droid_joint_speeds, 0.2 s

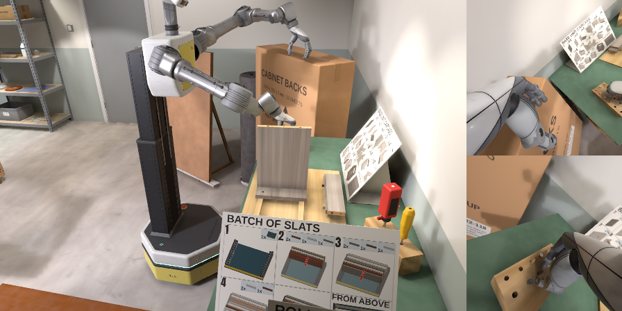R joints 67 31 -96 100 25 -60 90, 626 24 799, 0 -1 -100, 95 32 0, 6, tips 16 34 134, 17 66 135, 7 47 80, -11 43 72. L joints 91 78 -74 111 89 -71 47, 650 291 1168, -17 0 -99, -97 17 17, 68, tips 12 -9 134, 25 -93 136, 7 -93 135, -11 -93 132. Torso joints 859. Base. Camera 721 -1596 1509, -21 87 -45, 98 22 -3

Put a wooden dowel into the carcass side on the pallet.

[-0.01, 0.00, 0.00, 0.00, -0.01, 0.00, 0.00, 0.94, 0.002, 0.012, -0.003, -0.002, -0.006, 0.000, 0.000, 0.000, 0.000, 0.000, 0.000, 0.000, 0.00, 0.00, 0.00, 0.00, 0.00, 0.00, 0.00, 0.34, 0.000, 0.000, 0.000, 0.000, 0.000, 0.000, 0.000, 0.000, 0.000, 0.000, 0.000, 0.000, 0.000, 0.000, 0.000, 0.00]
